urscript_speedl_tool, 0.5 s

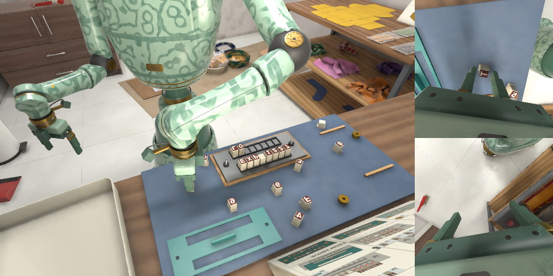R -535 583 594, 0 100 0, 98 0 -22, 110. L -76 537 402, 0 100 0, -4 0 100, 33. Base. Camera 585, -4 69 73, 100 5 0

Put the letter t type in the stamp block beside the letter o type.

speedl(in_tool([0.000, 0.000, 0.000, 0.00, 0.00, 0.00]), a=5) # right
rq_move(0) # right
speedl(in_tool([0.000, 0.000, 0.020, 0.00, 0.00, 0.00]), a=5) # left
rq_move(178) # left
set_base([0.000, 0.000, 0.000])
